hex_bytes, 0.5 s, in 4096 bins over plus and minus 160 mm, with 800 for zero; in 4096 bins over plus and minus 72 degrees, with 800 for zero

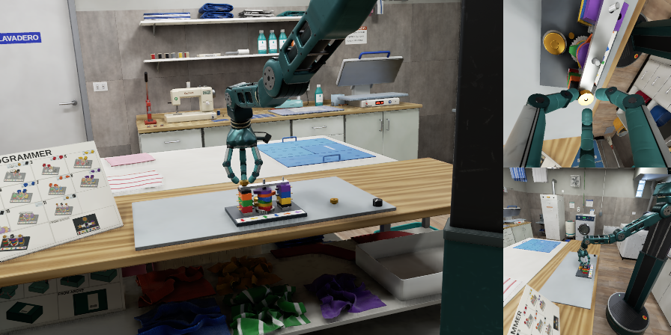R -41 338 1276, 1 96 -29, 2 -29 -96, 32, tips 0 -24 153, 21 12 153, -22 12 153. Base. Camera 473, -1 23 97, 100 5 0

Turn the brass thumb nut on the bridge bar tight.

7FC7F780B80780D7CEDCB80081E7FC7EB7FE7FF8227EC7F9800800800
